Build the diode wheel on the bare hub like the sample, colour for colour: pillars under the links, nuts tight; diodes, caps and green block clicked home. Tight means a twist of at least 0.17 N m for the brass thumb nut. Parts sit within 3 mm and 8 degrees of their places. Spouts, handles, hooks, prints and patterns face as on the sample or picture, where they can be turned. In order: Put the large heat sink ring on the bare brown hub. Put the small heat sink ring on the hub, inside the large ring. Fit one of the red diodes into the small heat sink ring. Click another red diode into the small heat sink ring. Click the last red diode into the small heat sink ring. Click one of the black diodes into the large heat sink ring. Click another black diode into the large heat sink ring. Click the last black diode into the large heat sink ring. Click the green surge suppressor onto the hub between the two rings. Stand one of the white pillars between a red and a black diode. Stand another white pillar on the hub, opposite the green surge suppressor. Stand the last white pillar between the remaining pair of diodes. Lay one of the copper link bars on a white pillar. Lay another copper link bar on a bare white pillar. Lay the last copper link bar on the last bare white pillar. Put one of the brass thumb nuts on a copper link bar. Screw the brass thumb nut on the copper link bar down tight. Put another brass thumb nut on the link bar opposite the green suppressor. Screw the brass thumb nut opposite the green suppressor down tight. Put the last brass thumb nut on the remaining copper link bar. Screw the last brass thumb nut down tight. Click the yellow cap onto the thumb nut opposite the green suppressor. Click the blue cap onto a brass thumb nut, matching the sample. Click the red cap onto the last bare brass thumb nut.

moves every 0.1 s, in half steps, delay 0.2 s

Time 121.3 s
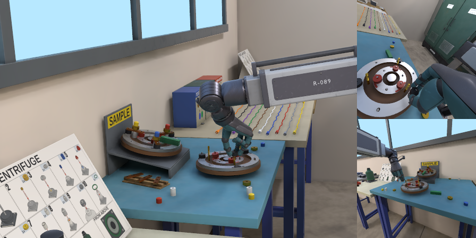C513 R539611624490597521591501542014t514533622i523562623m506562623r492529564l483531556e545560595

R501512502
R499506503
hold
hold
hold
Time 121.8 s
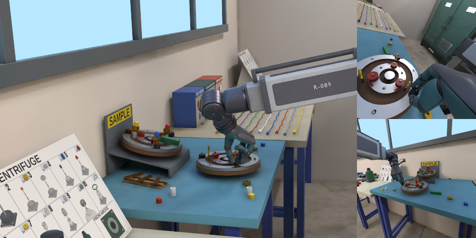C513 R540616624491597521592500540014t514532622i523562623m506562623r492529564l483531556e545564595

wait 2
R499502503497500497500
R499506503494500496500
R499508503495500497500
R501508502
R501508502
R499510503
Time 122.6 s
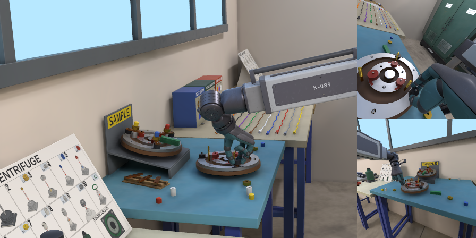C513 R540617624493598518592499540014t514532622i523562623m506562623r492529564l483531556e544565596

R498512501
R498512501497500499500
R499514503
R499516503
R499518503
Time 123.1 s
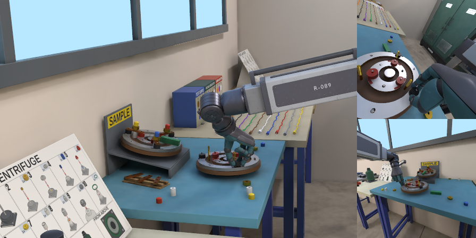C513 R541618624493598517592499540014t514532622i523561623m506562622r492529564l483531556e544566597

R497520503497500499500t503519493
hold
hold
hold
hold
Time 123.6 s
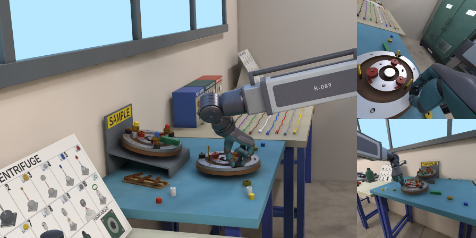C513 R541619624494598517591499540014t515532622i523561623m506561621r492529564l483531556e543566597

hold
R499510503t501510497i499496499m500496499r500500499
R499502503t500499500i500499500m500499500r500500499
R499502503i500501500m500501500r499500500
Rr499500500
Rt500500499i500501500m500501500r500500499
Rt500499500i500501500m500502500r500500499
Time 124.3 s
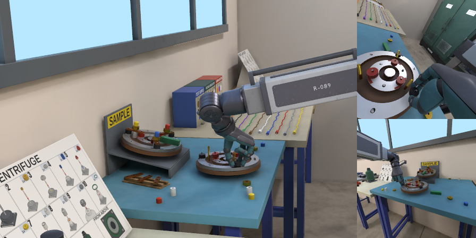C513 R541619624494598516591499540017t515530622i524562623m506562622r492529565l483531556e544566597

R499498503496502499500t500496500i500504500m500505500
R499492503491502499500i499505500m500506500
R497484505486500494500t500498500i500504500m500504500r500500503l500500502
R497480505480498492500i500503500m500501501r500501507l499500505
R499480504481500494500r500501505l499500510
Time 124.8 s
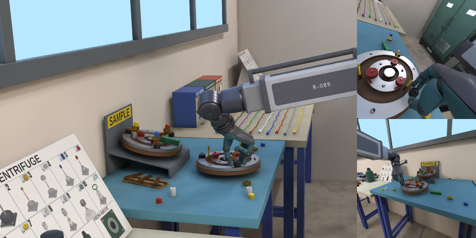C513 R541617624495599512592500540026t515526622i523566623m506568622r492529565l483531556e543565599

R499484504486500496500r499502508l499501507
R499492503492500496500r499502507l500501505
Rr499501503
Rm500501500r500501503l500501505
hold
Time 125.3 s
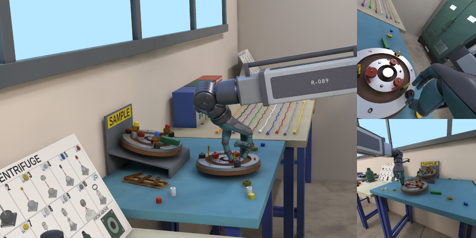C513 R541613624500600499592500540027t515526622i523569623m506568623r491530575l482532566e541560604

Rl500500502
Rl500500501
Rl500500501
hold
Rt500501500i500498500m500499500
Rt500505500i500495500m500496500
hold
Rt500504500i500495499m500496500
Rt500504500i500495499m500496500
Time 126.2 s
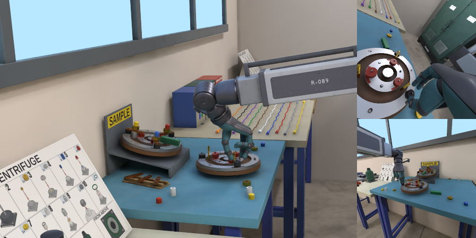C513 R541613624500600499592500540024t515528622i523566623m506567623r491532578l482532570e541560604

Rt500504500m500496500
Rt500504500i500499500m501496500
Rt500504500m501496500
Rt500503500i500499500m500496500
Rt500504500i500499500m500496500
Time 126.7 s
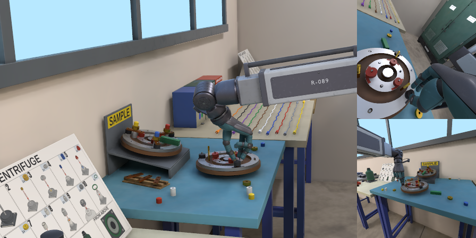C513 R541613624500600499592500540011t515534622i523560622m506561623r491532578l482532570e541560604

Rt500504500m500495500
Rt500504500i500499500m500496500
Rt500504500i500498499m500495500
Rt500504500i500496499m500497500
Ri500499500
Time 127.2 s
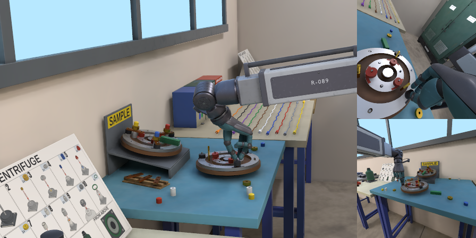C513 R541613624500600499592500540001t515540622i523559622m507554623r491532578l482532570e541560604

R499502503i500502501
R499506503i500502501
R499510503t500500499i500497500
R500514500i500496499
R500518500t500499500i500496499
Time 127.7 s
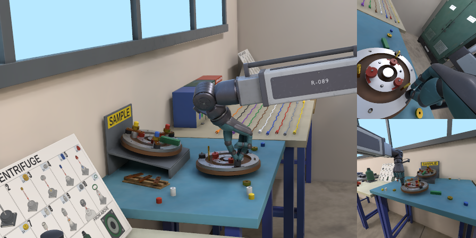C513 R541614624500600499592500540000t515543622i523558622m507552623r491532578l482532570e540561604

R499520503t499497501
R499524503t499502499i499497499m499497498r500499498l501500500
R498528501t499503499r500499496l501499497
R500526500
R503524503m500499500r500499496l501499497
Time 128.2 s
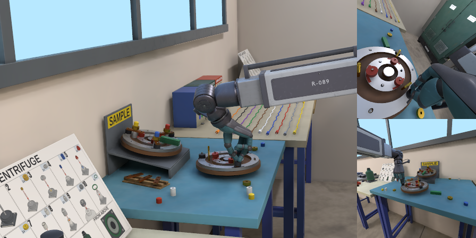C513 R541615624500600500592500540000t517545620i524555621m506551622r491531578l482532570e540562604

Rr500499496l501500498
Rl501500498
Rr500500497
hold
R503522501
R503512501t499499501i500503501m501505501r499500500l500500502
R503502503t498489502i501510502m501514502r500501503
R503494503t498483502i501514502m500519502r500501503
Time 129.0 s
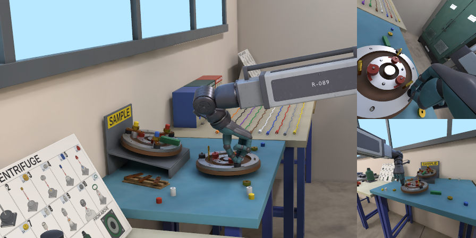C513 R540616624500600500592500540000t517544619i523554621m506548621r492530572l483531565e540563604

R501486504500498500500t498483502i500512501m500517501r500501503l500501502
R498474507500492500500t499490501m500509500r500501503l500501502
R495464512500486500500t500497500i500502500m500503500l500501502
R492464526500472500500l500501503
R489472544500456500500
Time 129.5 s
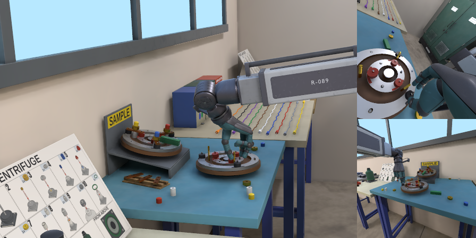C513 R541612625500600499590501544028t515526622i523569623m506569623r492531577l482532568e541560604

R482484569500442500500
R478494589502430499500l500500501
R477502604503424501500
R479508612503424501500
R483514615503424501500
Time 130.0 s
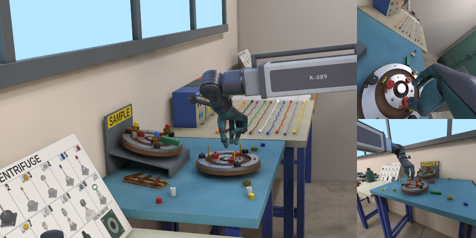C513 R536606642500600499557501582028t515526622i524569623m506569623r492532578l482532570e546554609

R486518614501424502500
R495520607501424502500
R502520598503424503500
R511520585503424503500
R518520570503424503500
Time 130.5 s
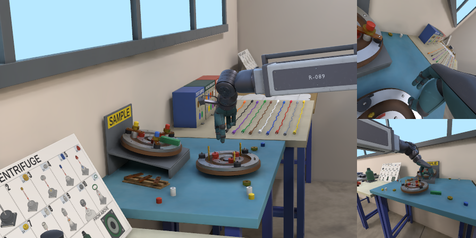C513 R533610669501600498497502600028t515526622i524569623m506569623r492532578l482532570e558557630

R527518552501424504500
R537516536501426502500
R544516519501426502500
R546516506501426502500
R543512497501436502500
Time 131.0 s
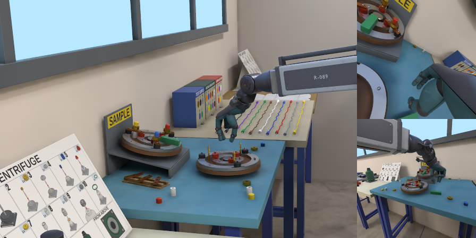C513 R540615686501600499427501568028t515526622i524569623m506569623r492532578l482532570e577561650

R537510490501448502500
R528510489498460501500
R522512489497470499500
R514512491499480498500
R507510496500488500500
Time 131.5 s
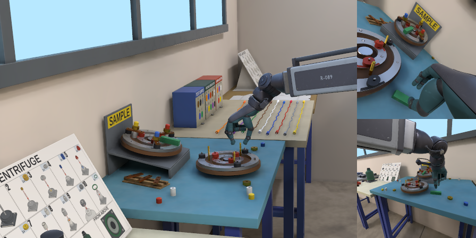C513 R550618685499600500403499524028t515526622i524569623m506569623r492532578l482532570e591564661

R504506499500494500500
R502506499
hold
hold
hold
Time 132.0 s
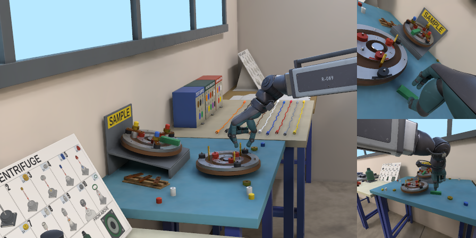C513 R552620684499600500401499515028t515526622i524569623m506569623r492532578l482532570e593566662

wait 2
R496508501
R496516501
R496522499
R496526499497500499500
R496524501
R498520501
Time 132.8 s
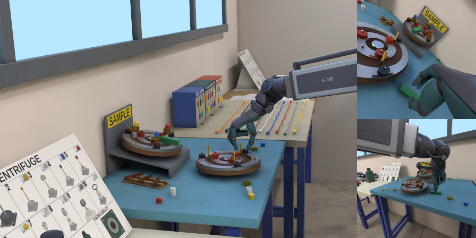C513 R552623684499600500401499515028t515526622i524569623m506569623r492532578l482532570e593568662

R500514500
R498508501
hold
hold
hold
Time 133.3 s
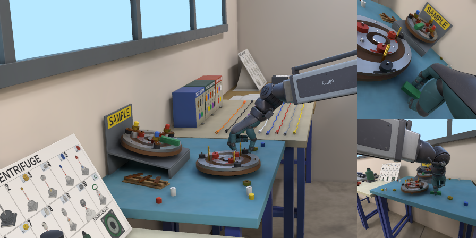C513 R552628684500600499401500515028t515526622i524569623m506569623r492532578l482532570e592572663

Rt500503500i500497500m500497500
Rt500504500i500496500m500495500
Rt500504500i500496500m500495500
Rt500504500i500496500m500495500
Rt500503500i500496500m500495500
Rt500503500i500495499m500495500
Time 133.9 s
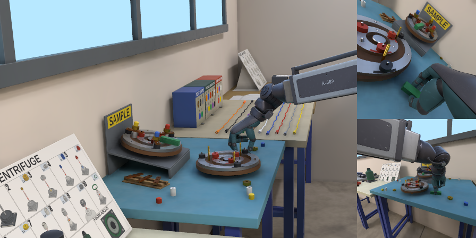C513 R552628684500600499401500515020t515530622i524565623m506565623r492532578l482532570e592572663

Rt500499500i500495499m500500499
Rt500504499i500499500m500498499
Rt501511496i499497499m500495498r500499497l501500498
Rt502518494i498494499m499492497r500499496l501499496
R498498501t502518493i498492498m499491496r500499496l502499496
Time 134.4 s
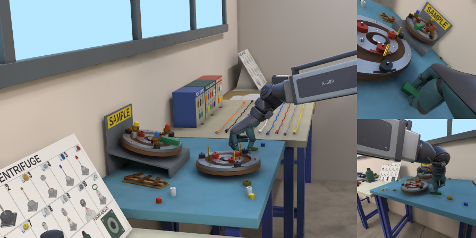C513 R552628684500600499401500515015t515531622i524561623m506562623r492532578l482532570e592572663

R498494501t502516494i499491498r500499496l502499496
R497486499m500490496r500499496l501500496
R495474497500498500500r500499496l501499496
R485462492500492500500m500491496r500499496l501499496
R470454486500484500500t502517494r500499496l501500496
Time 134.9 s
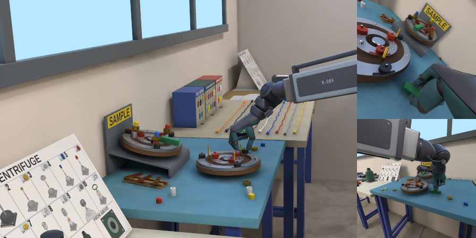C513 R552626684500600499401500515013t515533621i524561623m506561622r492530572l483531563e592570663

R453454473500472500500r500499496
R436456458500458500500r500499496l500500498
R430462445500444500500r500500496l500500498
R434470433498432501500
R453478425498426501500
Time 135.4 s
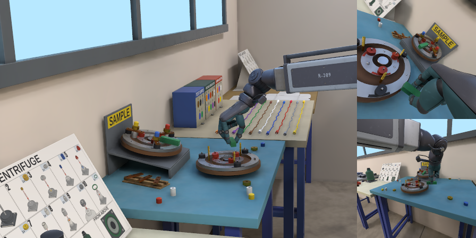C513 R542614677500600500400500494013t515532621i524560622m507560622r492529567l484531558e584561663

R479486421498424501500r499500497
R510492419498424501500
R539498418498422501500
R556504425497430499500
R560510439497444499500
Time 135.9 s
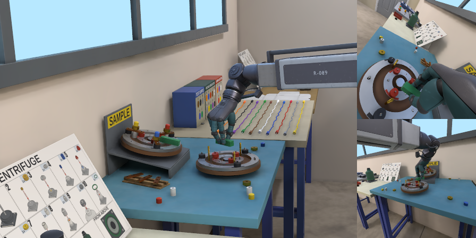C513 R535609655500600501432500427013t515532621i524560622m507560622r492529564l483531556e568556660

R555514455497458499500
R543520469497470499500
R527522481499482498500
R514520491499492498500
R504514499
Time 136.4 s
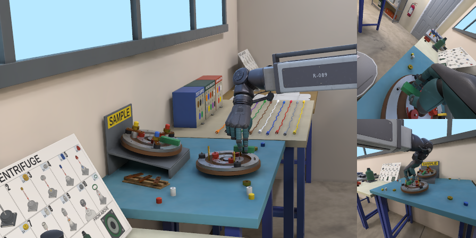C513 R548611642500600500466500406013t515532621i524560622m507560622r492529564l483531556e571559652

R500510500
hold
hold
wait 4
R499502503497498499500
R499506504496496499500
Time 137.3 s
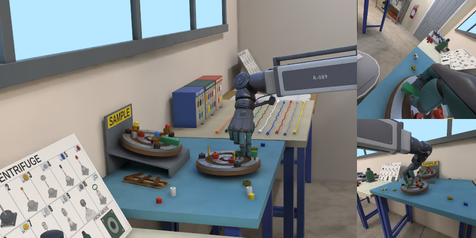C513 R550615640500600500470500405013t515532621i524560622m507560622r492529564l483531556e572561651

R499508503
R498508501
R498508501
R498508501
R498506501
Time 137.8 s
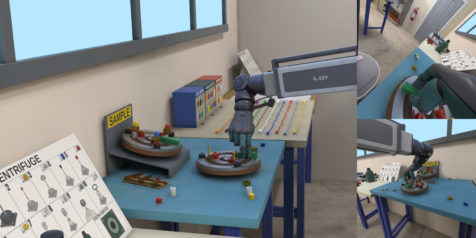C513 R550617641501600498472498404013t515532621i524560622m507560622r492529564l483531556e572563652

R498506501
hold
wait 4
Rt501509497i499497499m499496498r500500499
Rt499500500i500499500m500499500r500500501l500500499
Rt500499500i500501500m500501500r499500500l499500500
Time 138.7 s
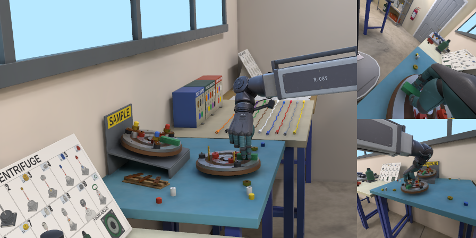C513 R550618641501600498472498404013t515532621i524560622m507560622r492529564l483531556e571564652

Rr500500499l500500501
Rt500499500i500501500m500501500r500500499l501500500
Ri500501500m500501500l501500500
Rt500495500i500505500m500505500r500500501l500500501
Ri500506500m500505500r500501505l500500506
Rt500497500m500504500r500501506l500499508
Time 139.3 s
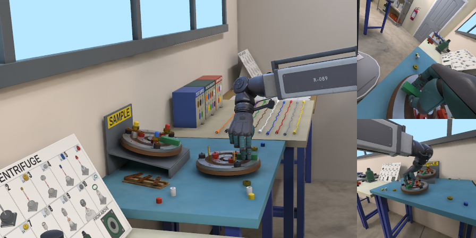C513 R550618641501600498471498404017t515530622i524563623m507562623r492528565l483530556e571564652

Rt501500500i500502500l500501507
R501498502t500501500r500501503
R501494502r500501503l500501503
R498490501r499501503
R498484501502498499500r499501503l500501502
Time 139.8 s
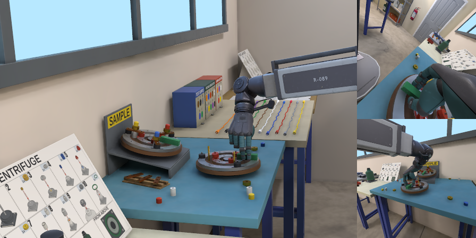C513 R551618641501600498471498404026t515527622i524568623m507568623r492530572l482531564e572564652

R499482503503498501500r500501503l500501502
R501484502503500501500r500501503l500501502
R500490500l500501504
R498496501
hold
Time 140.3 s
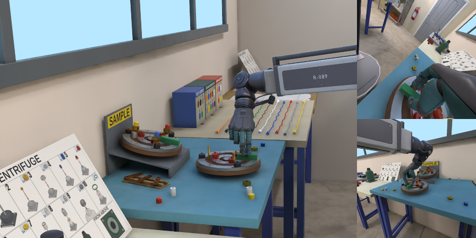C513 R551614641500600500472500404026t515527622i524568623m507568623r491531576l482532567e572561651

hold
Rl500500501
Rt500503500i500497500m500497500
Rt500505500i500495500m500495500
Ri500495500
Rt500504500i500495499m500495500
Rt500504500i500495499m500495500
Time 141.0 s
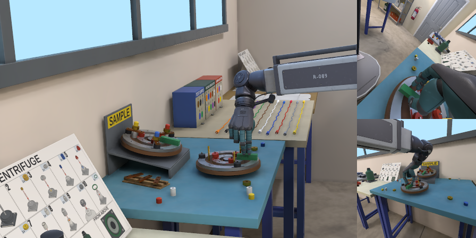C513 R551613641500600500472500404021t515529622i524566623m507565623r491532578l482532570e572560651

Rt500504500m500495500
Rt500504500i500499500m500495500
Rt500504500m500495500
Rt500504500m500495500
Rt500504500i500499500m500495500
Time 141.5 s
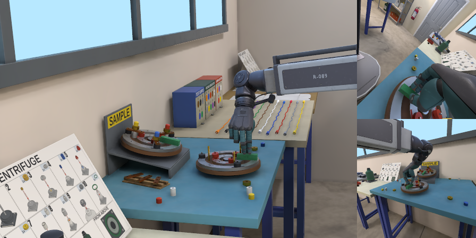C513 R551613641500600500472500404009t515535622i524559622m507558623r491532578l482532570e572560651

Rt500504500i500498499m500497500
Rt500504500i500497499
Rt500504500i499500500
R498504501i500502501
R498508501
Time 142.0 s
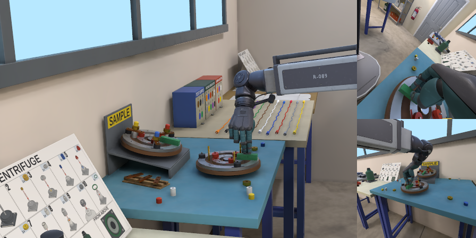C513 R551613641500600500472500404000t515541622i524558622m507552623r491532578l482532570e572560651

R498512501i500499500
R498516501i500496499
R498522501i500495499
R498524501i500496499
R498526501i500496499
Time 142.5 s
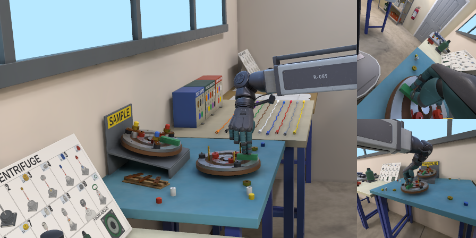C513 R551614641500600500472500404000t516542622i524558622m507551623r491532578l482532570e572561651

R498528501t500504498i499499500m499498499
Rt501511496i499496499m499494498r500499496l501500498
Rt502518492i498494498m499491496l502499496
Rt502519492i499494498m499491496r500499496
Rr500499496l502500496
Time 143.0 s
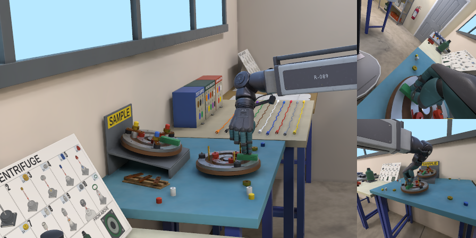C513 R551614641500600500472500404000t515543621i523552620m506550622r491531576l482532569e572561651

R497520499t502514494i499497499m500495497l501500498
R497506497t501502498i500505501m501505500r500500501l501501502
R497500497t500488501i501513502m501516501r500501503l500501506
R497500499t499483501i502515502m501518501l499501506
Rt499483502i500511502m500517502r500500502l500500503
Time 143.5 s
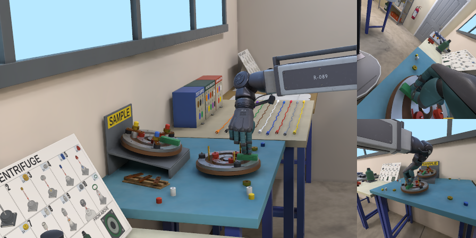C513 R551614641500600500472500404000t516544620i523555621m506552621r492531574l483532566e572561651

Rt499491501m500507501r500500501l500501502
R500502500t500497500i499502500
R498506501m500499500
R498508501l500500501
R498510501
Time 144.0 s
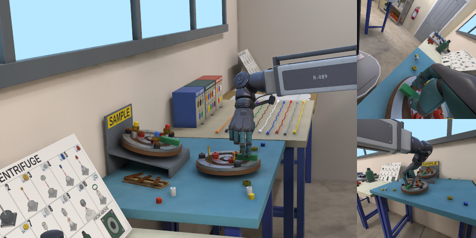C513 R551615641500600500472500404027t515527622i524568623m507569623r492532578l482532570e572561651

R498510501
R499510503
R499508503
R498506501
R498504501
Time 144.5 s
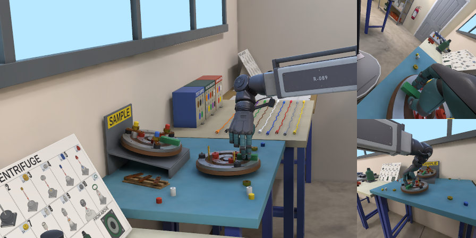C513 R551617641500600500472500404027t515527622i524569623m507569623r492532578l482532571e572563651

hold
R500502500
hold
hold
Rt500503500i500497500m500496499
Rt500504500i500496500m500494499
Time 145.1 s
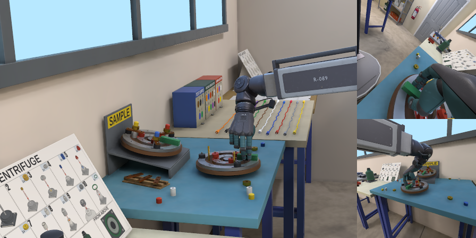C513 R551618641500600500472500404027t515527622i524569623m507569623r492532578l482532571e572564651

Rt500504500i500496500m500495500
Rt500504500i500495500m500496500
Rt500503500i500495499m500496500
Rt500503500i500495499m499500500
Rt500501500i500499500m500499500
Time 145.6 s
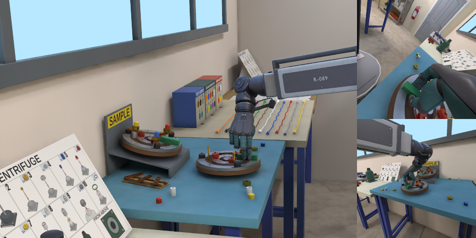C513 R551618641500600500472500404017t515531622i524563623m507563623r492532578l482532571e572564651

Rt501507498i499497500m500496499r500499498l501500499
Rt501513495i499493499m500492497r500499496l501499496
Rt502517494i498491498m499490496l502499496
R498500501i499491498r500499496l502499496
R499496503t502517494i499490498m499490496r500499496l502500496
Rr500499496l501499496
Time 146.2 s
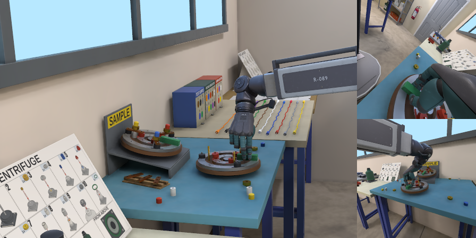C513 R551618641500600500472500404013t515533621i524562623m507562623r492531576l482531568e572564651

Rr500499496l501499496
Rr500499496l501499496
Rr500499496
Rr500499496
Rr500499496l500501499
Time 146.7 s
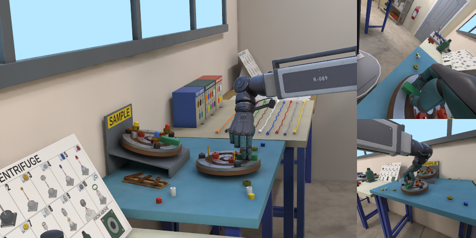C513 R551618641500600500472500404013t515534622i524562623m506561623r492529569l484530560e572564651

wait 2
Rt500509497i499495499m500495498r500500499
Rt500499500i500499500m500499500r500500501l500499501
Ri500501500m500501500
hold
R498498501t500499500i500501500m500501499
hold
Rt500495500i500505500m500504500
Ri500504500m500505500r500500503l500500502
Rl500501507
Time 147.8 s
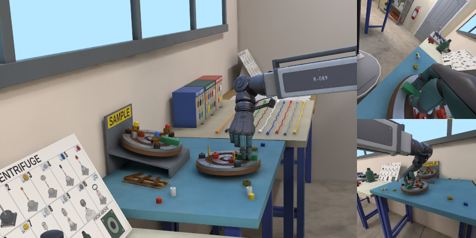C513 R551617641500600500472500404018t515531622i524564623m506564623r492528567l483529559e572563651

Rm500501500r499503506
Rr499502506
Rr499502505l499502505
R498496501l499502504
R498490501r500501502l500502504
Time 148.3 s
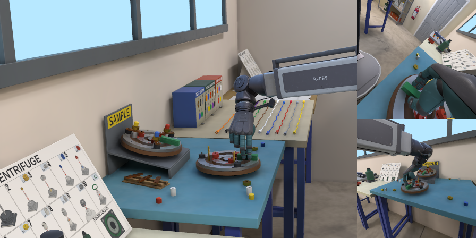C513 R551617641500600500472500404026t515527622i524568623m506568623r492530575l483530565e572563651

R498482494500494500500
R498474486500486500500
R495472472500474500500l500500502
R493476458500462500500
R490480438500448500500l500500501
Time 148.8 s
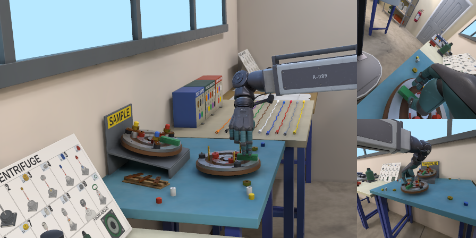C513 R551612639500600500479500402026t515527622i524568623m506568623r491531578l482532569e571560650

R488486418500434500500
R484492400497430499500
R484496387497430499500
R485498381498438501500
R484500379498448501500
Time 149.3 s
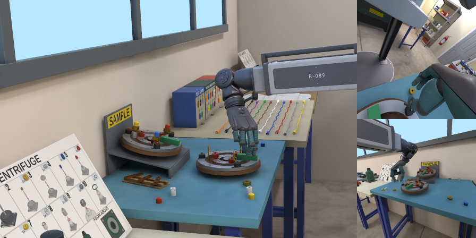C513 R548608617500600500535500406026t515527622i524568623m506568623r491531578l482532570e558556632

R484502387497460499500
R486502399497474499500
R488504418498486501500
R490508438498494501500
R493512458
